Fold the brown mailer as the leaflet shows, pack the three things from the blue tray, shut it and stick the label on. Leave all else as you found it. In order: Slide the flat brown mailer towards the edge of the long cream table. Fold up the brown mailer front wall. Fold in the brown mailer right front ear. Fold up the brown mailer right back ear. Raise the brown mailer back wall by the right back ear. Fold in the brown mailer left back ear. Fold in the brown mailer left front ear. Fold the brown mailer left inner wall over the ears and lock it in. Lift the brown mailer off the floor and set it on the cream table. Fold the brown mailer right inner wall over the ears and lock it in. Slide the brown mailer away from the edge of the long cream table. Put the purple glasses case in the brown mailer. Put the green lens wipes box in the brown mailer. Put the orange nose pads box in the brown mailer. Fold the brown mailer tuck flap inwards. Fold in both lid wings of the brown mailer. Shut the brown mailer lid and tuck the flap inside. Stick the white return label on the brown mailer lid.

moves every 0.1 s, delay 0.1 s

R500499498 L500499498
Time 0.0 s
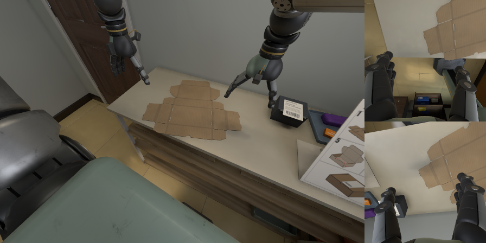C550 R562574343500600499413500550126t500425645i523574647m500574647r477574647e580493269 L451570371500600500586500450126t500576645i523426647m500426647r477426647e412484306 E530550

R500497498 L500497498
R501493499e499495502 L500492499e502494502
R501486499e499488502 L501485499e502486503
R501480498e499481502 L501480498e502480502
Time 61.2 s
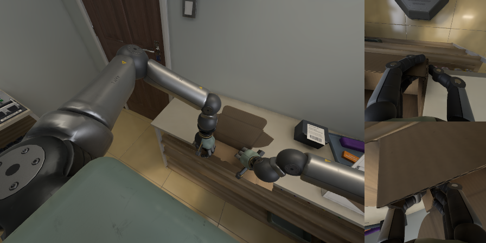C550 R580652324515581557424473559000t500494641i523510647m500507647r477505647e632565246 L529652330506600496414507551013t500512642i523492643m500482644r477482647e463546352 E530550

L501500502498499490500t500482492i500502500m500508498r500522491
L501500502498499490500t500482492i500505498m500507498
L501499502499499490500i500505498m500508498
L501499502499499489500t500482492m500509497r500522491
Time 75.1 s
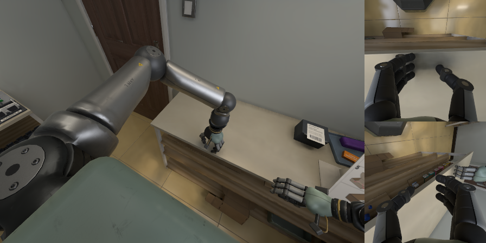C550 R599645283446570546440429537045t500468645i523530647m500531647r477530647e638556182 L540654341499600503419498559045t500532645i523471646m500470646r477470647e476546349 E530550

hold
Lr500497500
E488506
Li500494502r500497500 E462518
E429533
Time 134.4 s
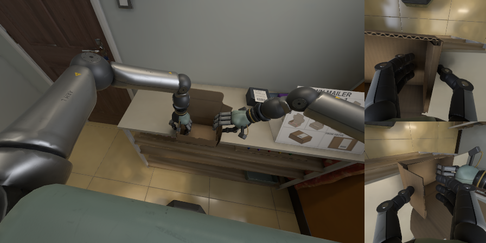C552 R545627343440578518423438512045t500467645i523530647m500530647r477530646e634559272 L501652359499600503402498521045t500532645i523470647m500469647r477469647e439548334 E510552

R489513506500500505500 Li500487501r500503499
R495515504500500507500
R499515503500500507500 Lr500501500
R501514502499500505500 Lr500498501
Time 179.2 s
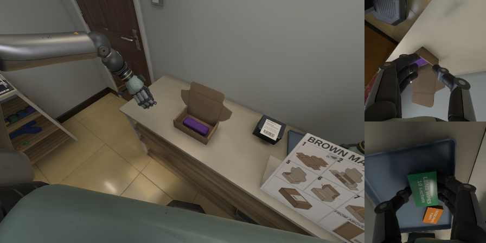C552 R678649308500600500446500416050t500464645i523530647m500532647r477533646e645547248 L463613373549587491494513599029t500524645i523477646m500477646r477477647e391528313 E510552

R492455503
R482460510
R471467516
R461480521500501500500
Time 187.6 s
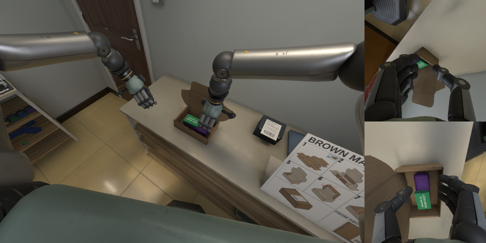C552 R538626348500600501443501418055t500463644i523536647m500536646r477536647e589526306 L463613373549587491494513599029t500524645i523477646m500477646r477477647e392528312 E510552

R546497470
R547497472
R548498476e539498472
R550498484e534498472
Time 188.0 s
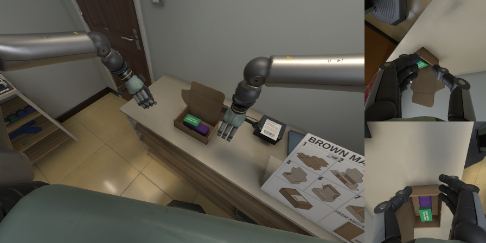C552 R558625336500600500443500418056t500463644i523536647m500537646r477536647e610525295 L463613373549587491494513599029t500524645i523477646m500477646r477477647e392528312 E510552

R551498493e529499473
R553499503
R551499512
R551500516
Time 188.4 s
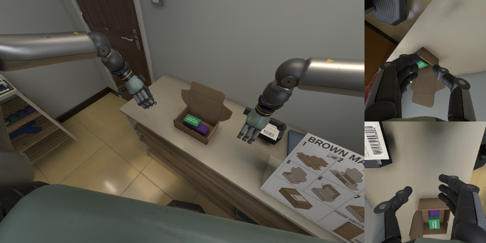C552 R580625335500600500443500418056t500463644i523536647m500537646r477536647e623525283 L463613373549587492494513599029t500524645i523477646m500477646r477477647e392528313 E510552

R550499517
R551499516500501499500e505501494
R550499512e504500495
R552499504501503500500e507502492
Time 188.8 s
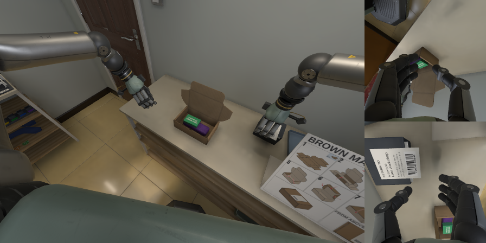C552 R601625342500600499443499418056t500463644i523536647m500537646r477536647e628526278 L463613373549587492494513599029t500524645i523477646m500477646r477477647e391528312 E510552

R552500495501504500500
R551500484501506499500
R548500476500507499500
R545501471500507500500
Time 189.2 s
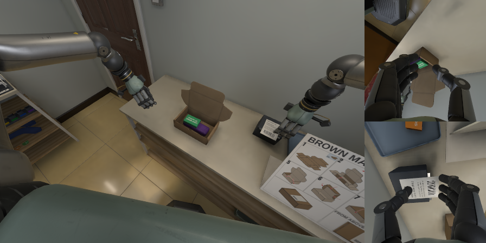C552 R624625339500600500437500422056t500463644i523536647m500537646r477536647e633528271 L463613373549587492494513599029t500524645i523477646m500477646r477477647e391528312 E510552

R544502470500508500500
R543505469500508499500e513506473
R542508470500508499500e510506477
R542511471500509500500e509510479
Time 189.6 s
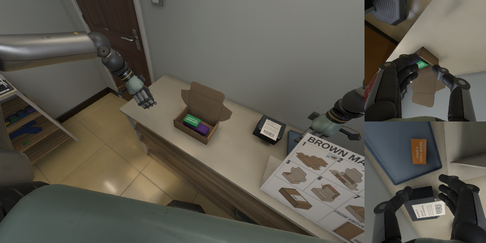C552 R643627326500600500429500430056t500463644i523536647m500537646r477536647e640531257 L463613373549587492494513599029t500524645i523477646m500477646r477477647e391528313 E510552

R539512472500508500500e509517480
R524508481500505499500
R507502493
hold
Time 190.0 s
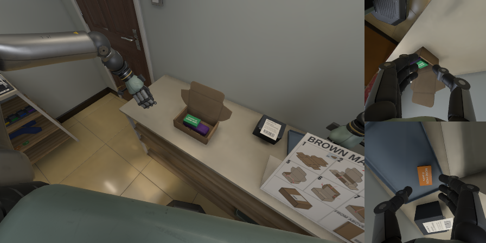C552 R656631317500600500422500437056t500463644i523536647m500537646r477536647e644536248 L463612373549587492494513599029t500524645i523477646m500477646r477477647e391528313 E510552

R498499500
hold
hold
R499499499
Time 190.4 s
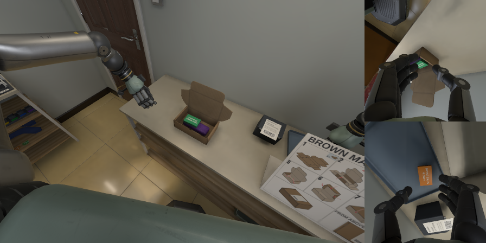C552 R656631317500600500422500437056t500463644i523536647m500537646r477536647e644536248 L463613373549587491494513599029t500524645i523477646m500477646r477477647e391528313 E510552

R498499499
hold
hold
hold
R497517503
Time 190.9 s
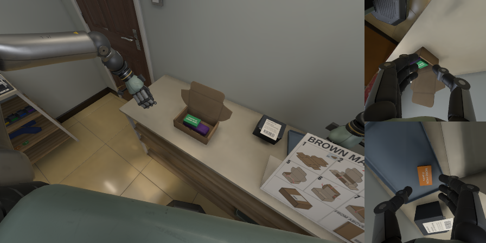C552 R656631317500600500422500437056t500463644i523536647m500537646r477536647e644536248 L463613373549587492494513599029t500524645i523477646m500477646r477477647e391528313 E510552

R495533507500499500500e497514517
R495536507e497518517
R496531505500499500500e497518514
R498523501e498515509
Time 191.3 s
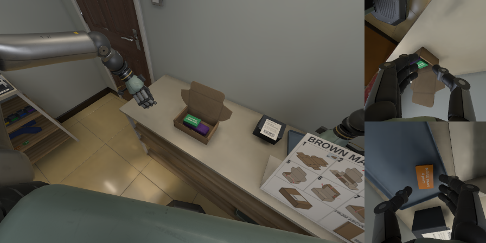C552 R654643320500600500423500436056t500463644i523536647m500537646r477536647e643541253 L463613373549587492494513599029t500524645i523477646m500477646r477477647e391528313 E510552

R499516499
R501509500
R502504502
R502502502
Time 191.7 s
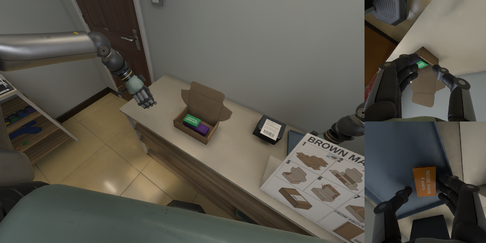C552 R654651321500600500423500436056t500463644i523536647m500537646r477536647e643545255 L463613373549587492494513599029t500524645i523477646m500477646r477477647e391528313 E510552

R501502501
R501501500
hold
hold
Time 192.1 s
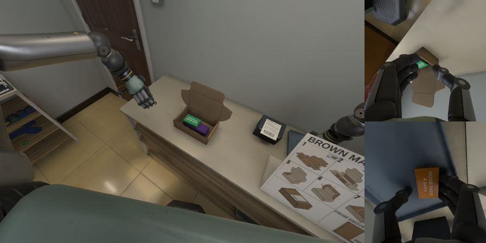C552 R655652321500600500423500436056t500463644i523536647m500537646r477536647e642546256 L463613373549587492494513599029t500524645i523477646m500477646r477477647e391528313 E510552

hold
Rt500503500i500496500m500497500r500497500
Rt500505500i500495500m500495500r500495500
Ri500495500r500495500
Rt500505500i500495500m500495500r500495500
